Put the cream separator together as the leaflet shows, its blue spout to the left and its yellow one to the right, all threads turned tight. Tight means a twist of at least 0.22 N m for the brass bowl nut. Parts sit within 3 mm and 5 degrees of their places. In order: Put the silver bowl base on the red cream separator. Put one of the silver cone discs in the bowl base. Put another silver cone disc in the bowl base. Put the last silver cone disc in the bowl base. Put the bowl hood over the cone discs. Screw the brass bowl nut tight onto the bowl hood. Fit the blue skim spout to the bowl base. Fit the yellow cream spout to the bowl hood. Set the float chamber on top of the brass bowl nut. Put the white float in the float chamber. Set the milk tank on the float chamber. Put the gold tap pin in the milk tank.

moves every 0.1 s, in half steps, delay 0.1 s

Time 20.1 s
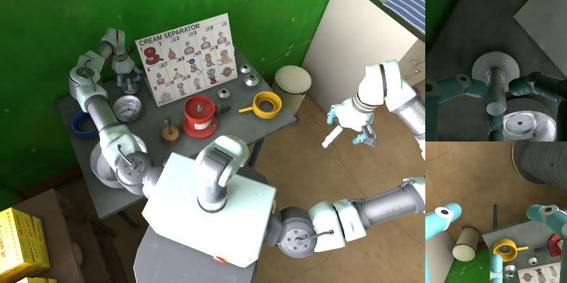C561 R595674356500600500406500534086t500446647i543525647m457525647e637641305 L408749466500600499598500517026t500524633i517490633m483490633e401674398

Ri499500500m501500500 Lt500496500i500501500m500501500
Rt500504500 Lt500495500i500500499m500500499
Rt500504500i504502500m496502500 L501494498t500495500
L501484498t500495499
L499466496t500498499i496502498m504502498
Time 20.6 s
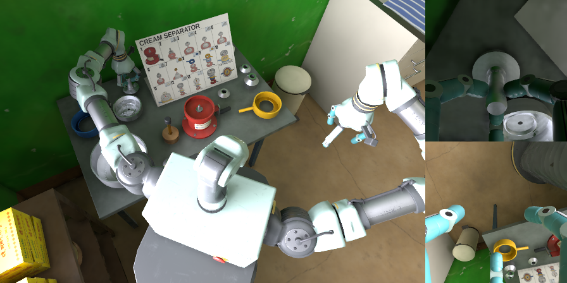C561 R595674356500600500406500534081t500450647i541524647m459524647e637641305 L408749466500600499598500517020t500517633i516491633m484491633e401674398

L492436492t500494495i489507493m511507493
L484406488t500490492i483510487m517510487
L483378482t500488491i482510486m518510486
L484366471m517509487
L495378452t500489492i483509487
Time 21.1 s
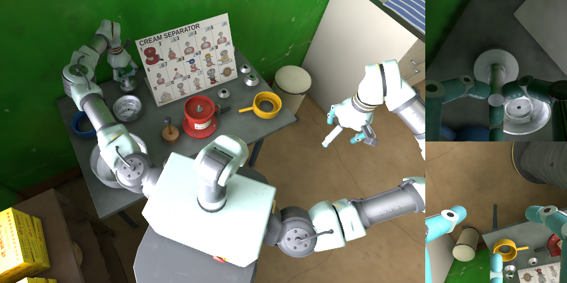C561 R595674356500600500406500534081t500451647i542524647m458524647e637641305 L405734465500600499599500517017t500516632i514492632m486492632e397666394

L513400434
L546434419
L578458414
L606472417e482486480
L622476423e498484494
